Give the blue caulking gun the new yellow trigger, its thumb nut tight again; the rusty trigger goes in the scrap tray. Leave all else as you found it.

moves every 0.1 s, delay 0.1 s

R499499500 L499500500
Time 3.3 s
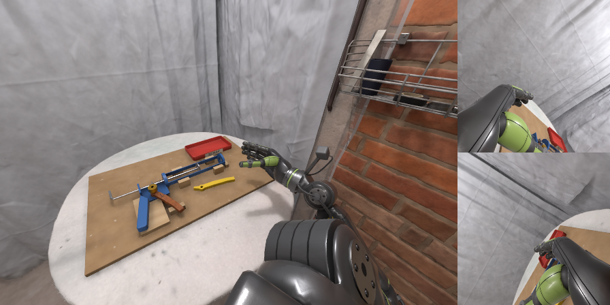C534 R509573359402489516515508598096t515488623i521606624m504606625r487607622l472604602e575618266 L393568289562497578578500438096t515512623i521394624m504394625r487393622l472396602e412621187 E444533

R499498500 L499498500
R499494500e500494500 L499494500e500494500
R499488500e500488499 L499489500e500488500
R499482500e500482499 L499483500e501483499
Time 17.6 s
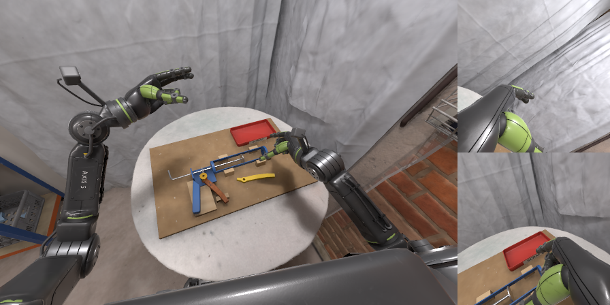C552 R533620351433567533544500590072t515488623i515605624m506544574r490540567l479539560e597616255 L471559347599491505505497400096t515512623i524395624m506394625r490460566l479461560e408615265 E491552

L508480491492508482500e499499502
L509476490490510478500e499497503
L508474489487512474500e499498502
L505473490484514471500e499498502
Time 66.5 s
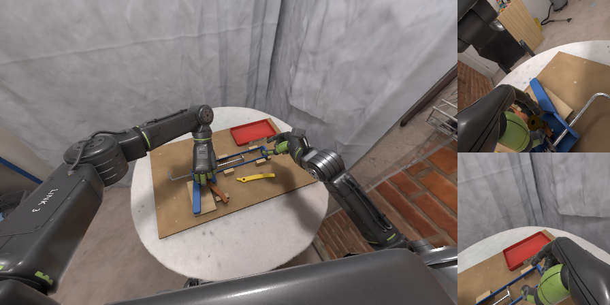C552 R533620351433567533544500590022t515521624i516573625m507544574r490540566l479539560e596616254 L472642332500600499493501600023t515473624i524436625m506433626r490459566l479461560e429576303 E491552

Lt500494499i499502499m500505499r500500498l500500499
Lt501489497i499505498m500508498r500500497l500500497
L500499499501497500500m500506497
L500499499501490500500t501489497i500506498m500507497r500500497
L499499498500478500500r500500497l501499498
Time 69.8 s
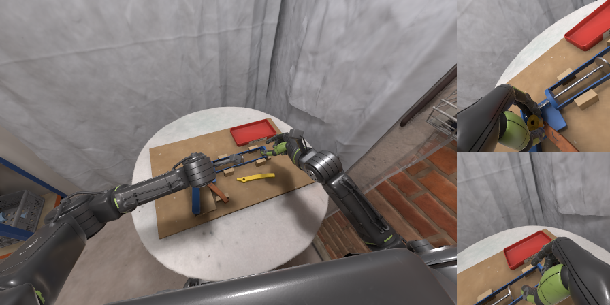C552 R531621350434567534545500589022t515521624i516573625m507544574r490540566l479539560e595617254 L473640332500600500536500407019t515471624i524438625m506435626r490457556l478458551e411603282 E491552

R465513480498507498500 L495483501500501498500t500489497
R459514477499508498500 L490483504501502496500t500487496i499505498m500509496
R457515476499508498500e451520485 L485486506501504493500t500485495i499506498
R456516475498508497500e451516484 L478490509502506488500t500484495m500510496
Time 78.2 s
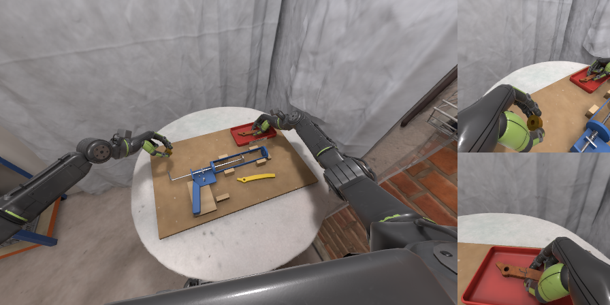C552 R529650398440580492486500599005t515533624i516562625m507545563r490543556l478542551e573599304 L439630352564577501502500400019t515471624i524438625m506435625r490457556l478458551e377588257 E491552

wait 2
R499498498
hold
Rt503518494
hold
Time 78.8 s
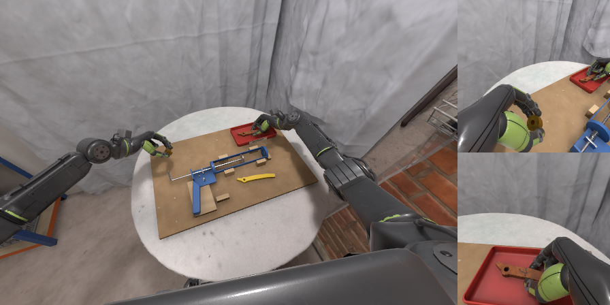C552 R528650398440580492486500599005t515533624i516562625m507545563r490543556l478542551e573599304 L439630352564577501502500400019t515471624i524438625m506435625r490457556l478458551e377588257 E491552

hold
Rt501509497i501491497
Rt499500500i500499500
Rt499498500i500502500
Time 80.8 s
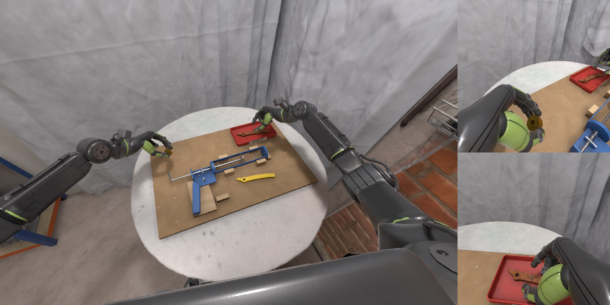C552 R528635393440580492486499599018t515524624i515570625m506543574r490540566l479539560e583599300 L438630352564577501502500400019t515471624i524438625m506435625r490457556l478458551e377588257 E491552

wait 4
R501498499
hold
hold
hold
Rt500499501i500502501
Rt500492502i500510502
Rt500479502i500523501
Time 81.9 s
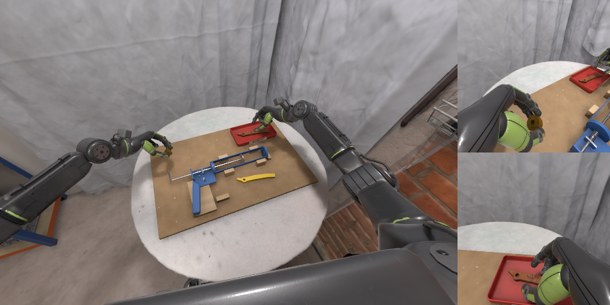C552 R528635393440580492486499599020t515523625i515571626m506543574r490540566l479539560e583598300 L439630352564577501502500400019t515471624i524438625m506435625r490457556l478458551e377588257 E491552

Rt500470499i500530498
Rt500472497i500525497
hold
hold
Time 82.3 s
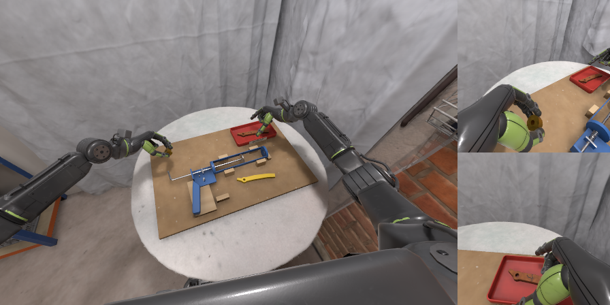C552 R528635393440580492486499599066t515492624i515603624m506544574r490540566l479539560e583598300 L438630352564577501502500400019t515471624i524438625m506435625r490457556l478458551e377588257 E491552

hold
hold
R499499491500500499500t500511501i500488501
R498499481500500498500
R498498467500500496500t500513500i500488499
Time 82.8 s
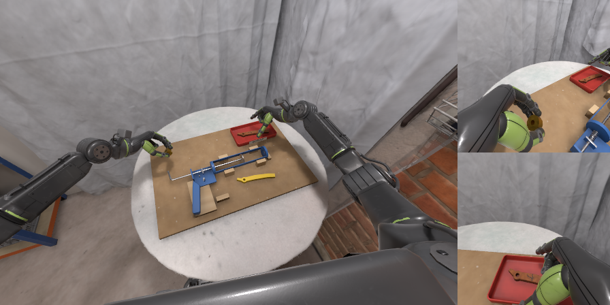C552 R528635392441580492486500599068t515490624i515602625m506544574r490540566l479539560e584599299 L439630352564577501502500400019t515471624i524438625m506435625r490457556l478458551e377588257 E491552

R497498457501500494500t500510496i500490490e529501476
R496498450501500493500t500511490i501488483
R496499447501499493500t501513483i501489484
R495501447500499493500i501490491
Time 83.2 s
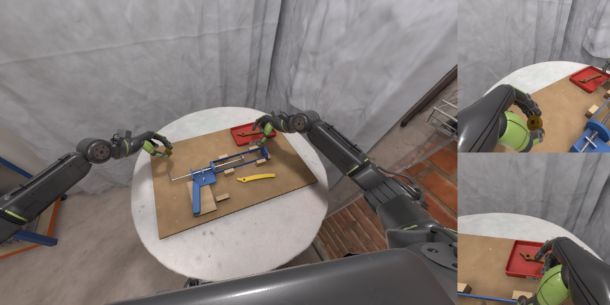C552 R527635375448585493487499599041t515507621i515582617m506544574r490540566l479539560e595600289 L438630352564577501502500400019t515471624i524438625m506435625r490457556l478458551e377588257 E491552

R495504449500500493500t501511491i501494497
R495508454501500494500i501495500
R496512460501499494500t500505499i500497500
R497515467500499494500t500503500i500498500
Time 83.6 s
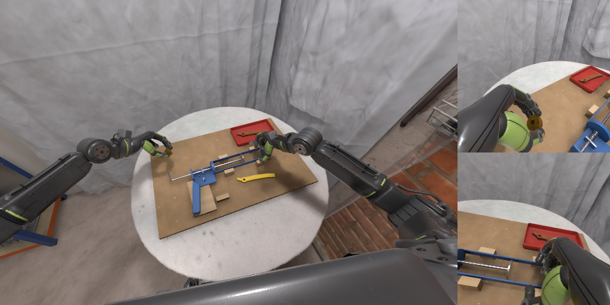C552 R525637354457590495487499599024t517520607i517573608m506544574r490540566l479539560e603600278 L438630352564577501502500400019t515471624i524438625m506435625r490457556l478458551e377589257 E491552

R498519472500500495500
R498520477500500496500t499498500i500499500
R498520479500500496500t500502499i501495499m500500499r500500499l500500499
R498515484501500497500t500501499i500498499m500500501r500499500
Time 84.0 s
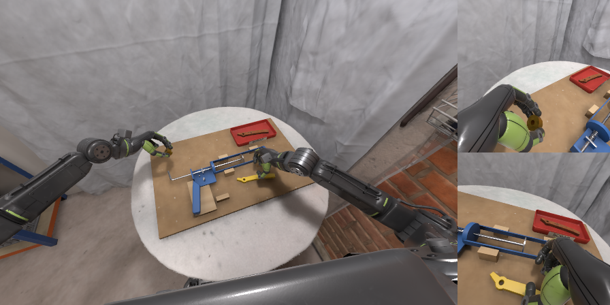C552 R524645342464593495486500599020t516522607i517571608m506544574r490540566l479539560e605603272 L438630352564577501502500400019t515471624i524438625m506435625r490457556l478458551e377589258 E491552

R499510489501499498500t501506498i501495498m500500498r500500498l500500498
R500504495t501500500i499503500m500500501r500500501l501500500
Rt500499501
hold
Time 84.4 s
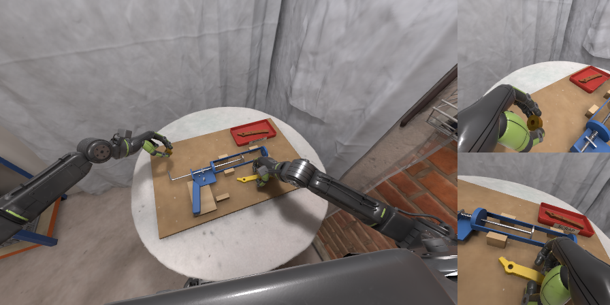C552 R524650337468594496486500599015t517525605i517567606m506544573r490540565l479539558e604605268 L438630352564577501502500400019t515471624i524438625m506435625r490457556l478458551e377589258 E491552

Ri500501501l500500501
R500499499
R500501500
R501503501
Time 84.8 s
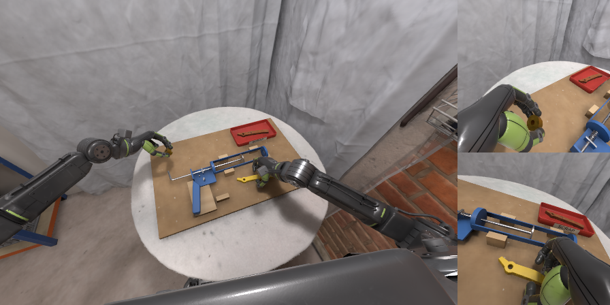C552 R524651338468595496486500599019t517523607i517571608m506544575r490540566l479539560e604605268 L438630352564577501502500400019t515471624i524438625m506435625r490457556l478458551e377589258 E491552

R501506502
R501508501
R501507500
R501505499
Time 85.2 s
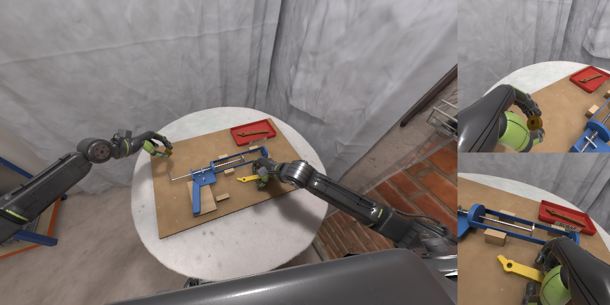C552 R524653338468594496486500599019t517523607i517571608m506544575r490540566l479539560e604606268 L438630352564577501502500400019t515471624i524438625m506435625r490457556l478458551e377589258 E491552

Li499502499m500509496
R500500499
hold
hold
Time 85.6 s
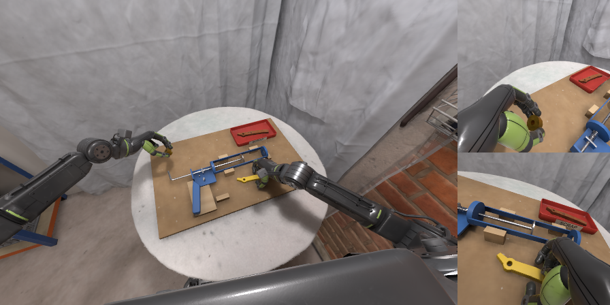C552 R524655338468594496486500599019t517523607i517571608m506544575r490540566l479539560e603606268 L438630352564577501502500400019t516471624i524438625m506435625r490457556l478458551e377589258 E491552

Rt501512500i501488500
Rt500503499i500497499m500500499r500500499l500500499
Rt501503500i501496500m500500499r499500500l500500499
Rt500504500i500499500
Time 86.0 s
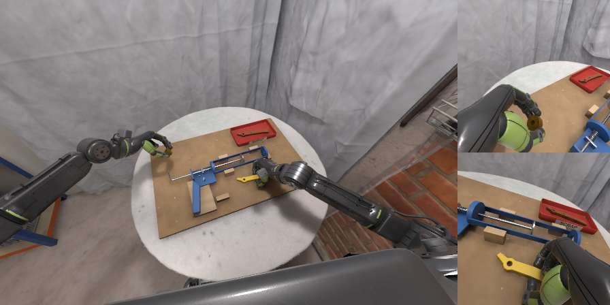C552 R524655338468594496486500599010t517529606i518565608m506543574r490540566l479539559e603606268 L438630352564577501502500400019t516471624i523438625m506435625r490457556l478458551e377589258 E491552

Rt500501499i501493498m500500499r500500499
Rt500501500i500496500m500500501r501500500l500500501
Ri500499499m500500501
Rt501505498i501497499m500500499r500500499l500500499
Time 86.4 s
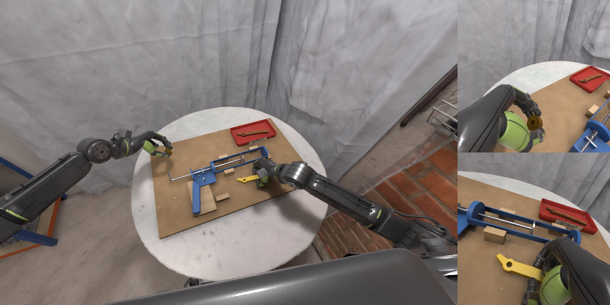C552 R524655338468594496486500599008t517530606i518562607m506543573r490540565l479539559e603606268 L438630352564577501502500400019t516471624i523438625m506435625r490457556l478458551e377589258 E491552

Rt501509496i501493496m500500497r500500497l501500497
Rt501510495i501491495
R500497499t501509496i501491496m500500497r500500497l501501497
R499493499t501510496i502490496m500500497r500500497
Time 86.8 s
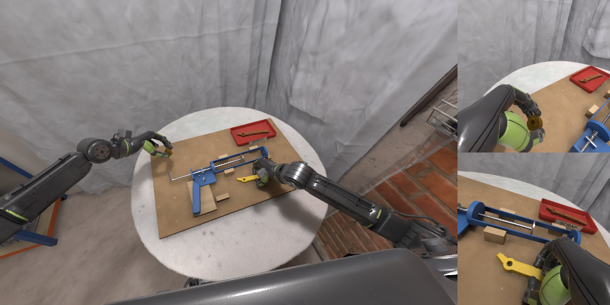C552 R524655338468595496486500599006t518531606i518562607m506543571r491540563l479539557e603606268 L438630352564577501502500400019t516471624i523438625m506435625r490457556l478458551e377589258 E491552

R496486498500501500500m500500497l501500498
R493479497500503500500t501511495i502489495m500500497r500500497l500500498
R489476495500507499500
R485475494500511500500m500500497r499500497l500500498
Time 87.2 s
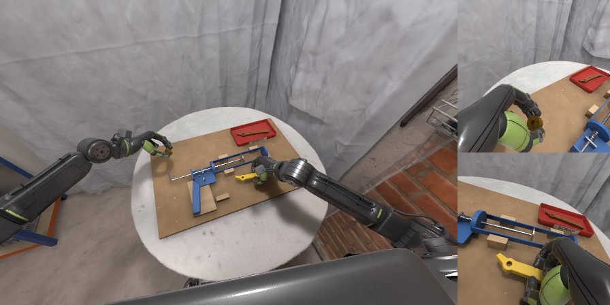C552 R522649338468595497489500599006t518532606i518561608m506543568r491540560l479540554e603607269 L438630352564577501502500400019t516471624i523438625m506435625r490457556l478458551e377589257 E491552

R481478493500514500500
R478481492500516500500m500500497r500501498l500501498e469521507
R476485491500517500500e463522508
R476489491500517499500
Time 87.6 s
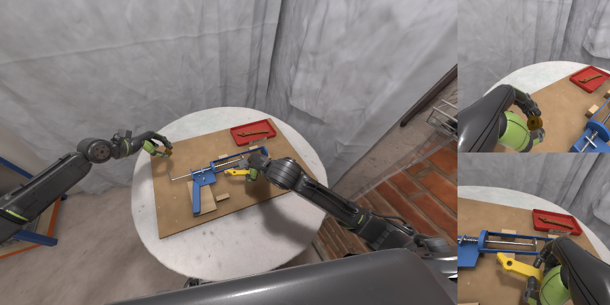C552 R514640335467594504511500599006t518532606i518561608m506543564r490540557l479540552e593614271 L438630352564577501502500400019t516471624i523438625m506435625r490457556l478458551e377589258 E491552

R474493491500517499500m500501499r499501499l500501499
R473495490501517500500
R473497490501517500500
R472499490500517500500m500501499r500502499
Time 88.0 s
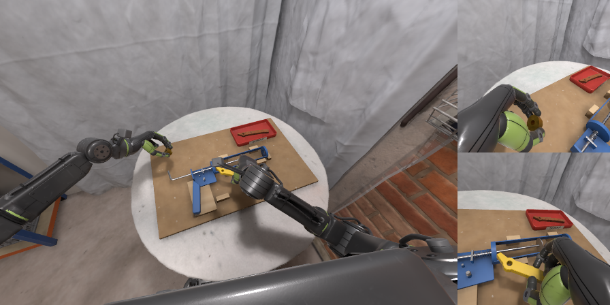C552 R502638331470594513536499593006t518532606i518561608m506544563r490541556l478541551e574623272 L439630352564577501502500400019t516471624i523438625m506435625r490457556l478458551e378589258 E491552

R473501490500517500500e454508501
R474504490500517500500e457505499 Lt499489497i500502500m500508497
R476506491500517500500
R478509492500516500500
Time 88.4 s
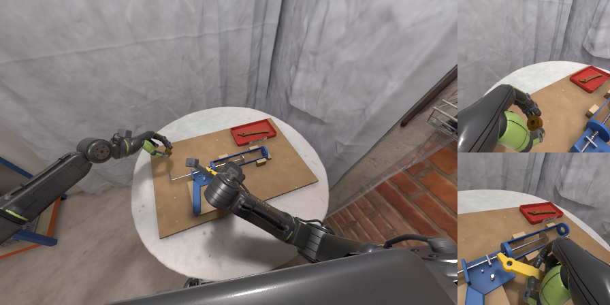C552 R491639328474594520559499581007t518532606i518561608m506545562r490543556l478541551e555627272 L439630352564577501502500400020t516471624i524438625m506435625r490457556l478458551e378589258 E491552

R482510493500513500500
R489508495500509500500
R495505497500505500500
hold
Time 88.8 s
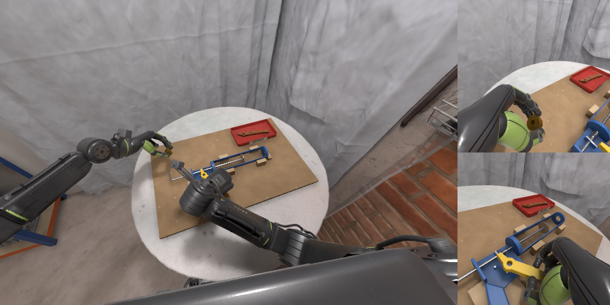C552 R484643326478595524572499569007t518532606i518561608m506545562r490543556l478541551e542628269 L439630352564577501502500400019t515471624i524438625m506435625r490457556l478458551e378589258 E491552

hold
R501499499
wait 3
R501500500
hold
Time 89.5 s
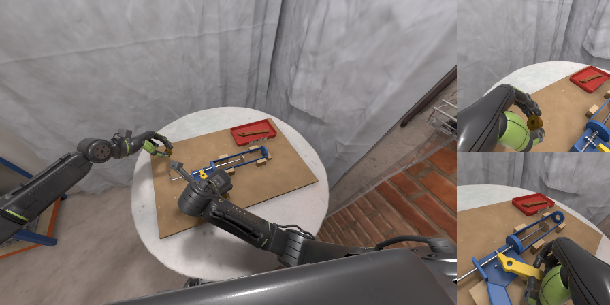C552 R484643326478595524572499569007t518532606i518561608m506545562r490543556l478541551e541628269 L439630352564577501502500400019t515471624i524438625m506435625r490457556l478458551e378589258 E491552

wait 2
R502500499
R502502499500499500500
R502503499
R501504499
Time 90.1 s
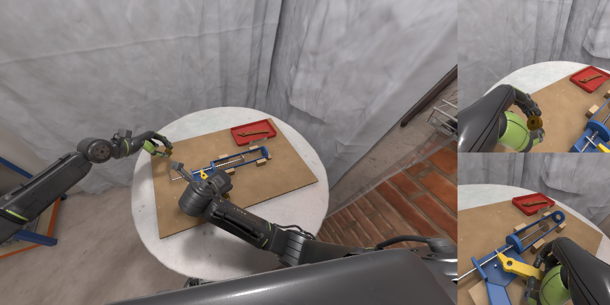C552 R484644326478595524572499569007t518532606i518561608m506545562r490543556l478541551e541628268 L439630352564577501502500400019t515471624i524438625m506435625r490457556l478458551e378589258 E491552

R501505499
R501506499
R501508499
R501508499
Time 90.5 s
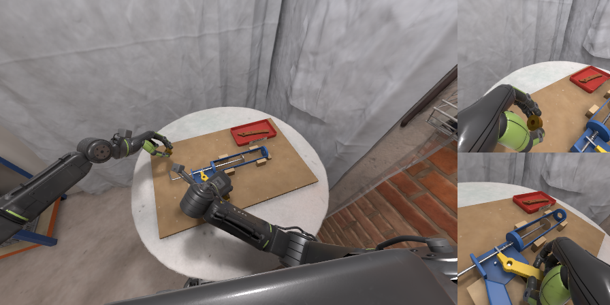C552 R484647326478595524572499570007t518532606i518561608m506545562r490543556l478541551e542628267 L439630352564577501502500400019t515471624i524438625m506435625r490457556l478458551e378589258 E491552

R501507499
R500506499
hold
R501500499
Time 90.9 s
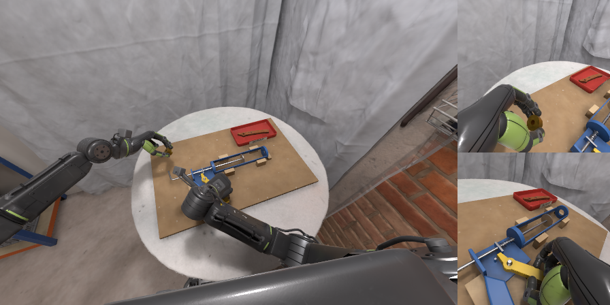C552 R484651326478595524572499570007t518532606i518561608m506545562r490543556l478541551e543629266 L439630352564577501502500400019t515471624i524438625m506435625r490457556l478458551e378589258 E491552

Rt500510495i502489494
hold
R501500500t500508497i502491496
Rt500503499i501497499
Rt500499500i500501500
Rt500497500i499503500
Rt500494501i499506500
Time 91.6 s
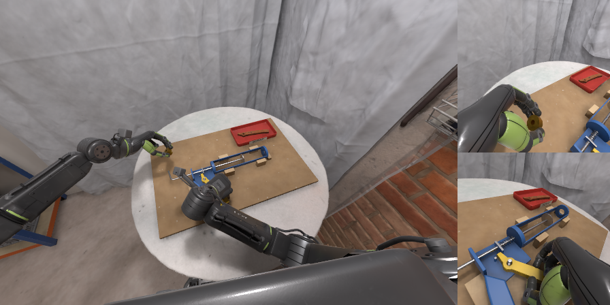C552 R484651326478595524572499570008t518531607i518562608m506545562r490543556l478541551e543629266 L439630352564577501502500400019t515471624i524438625m506435625r490457556l478458551e378589258 E491552

Rt499491501i499509500m500499505r500498504l500500503
Rt499494500i499507500m500498507r500499504l500499503
Rt499498499i499503500m500498508r500498507l501498506
R501498499m500500507
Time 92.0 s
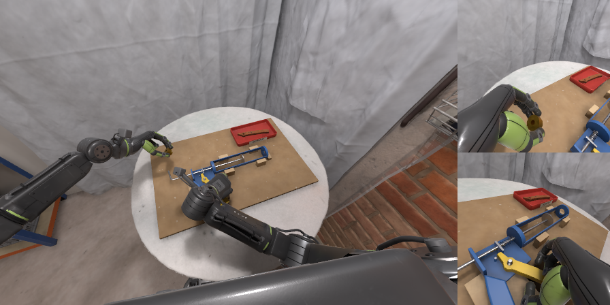C552 R484651326478595524572499570019t517523607i517570608m506544566r490542559l478541553e543629266 L439630352564577501502500400019t515471624i524438625m506435625r490457556l478458551e378589258 E491552

R501495499i500499500r500500504l500500503e501499505
R501490499m500501503r500500502l500500502 L502499499
R503483500r500500502l500500502 L506499497499499502500
R505477502501499501500m500500501 L511499493499498505500
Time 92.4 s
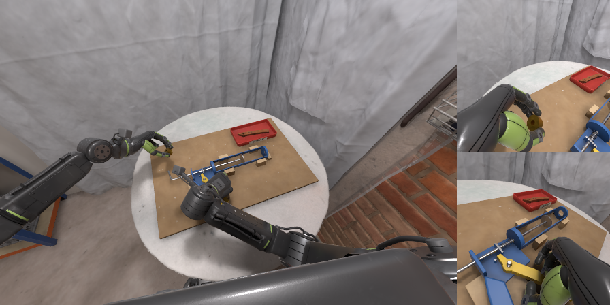C552 R484649326478595524572499570018t517524606i517570608m506544573r490541564l478540558e543628267 L439630352564577501502500400019t515471624i524438625m506435625r490457556l478458551e378589258 E491552

R513474505502498503500r500500502 L519498489498496509500
R522475509503496505500r500499501 L526499485498494512500
R532479514505495507500 L531499484498493514500t500488497i499503499
R539483517506493508500e548498501 L532499483497493515500t500486497i499504499m500509497
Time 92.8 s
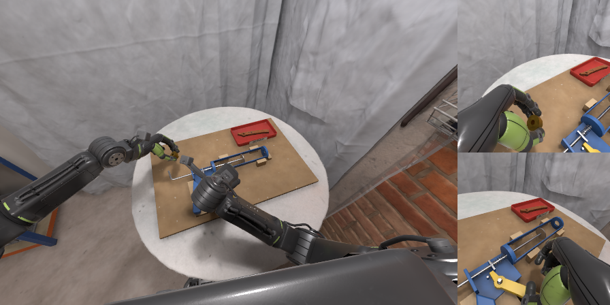C552 R489639328474593526569500572018t517524606i517570608m506544574r490541566l478539559e547628270 L446631348554584502508498400019t515471624i524438625m506435625r490457556l478458551e379589259 E491552

R543484519506492509500e556494499 L532499483497493515500t500485496i499505499m500510496
R543485519506492510500e556491494 L531500484497492515500t500484495
R542485519507493510500e556488491 L530502484497492515500i499505498
R542485519507493510500e557483489 L528504485497493515500
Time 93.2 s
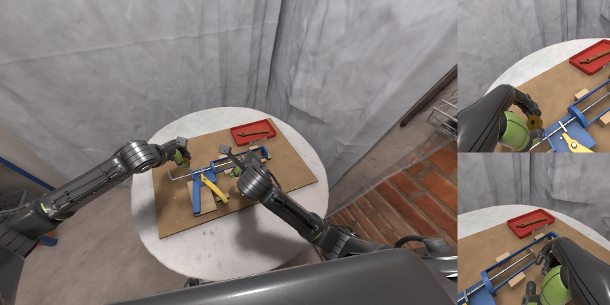C552 R505632336459586530561502579018t517524606i517570608m506544574r490540566l478539559e569626268 L458632341534594503519496402019t515471624i524438625m506435625r490457556l478458551e387594267 E491552

R542485519507493510500e557477487 L526507486497494515500
R542486519506493509500 L524510487497494514500
R540486519506493509500 L520512489498494512500
R537487517506493509500 L517512490498495511500t500487496i499503499m500510496
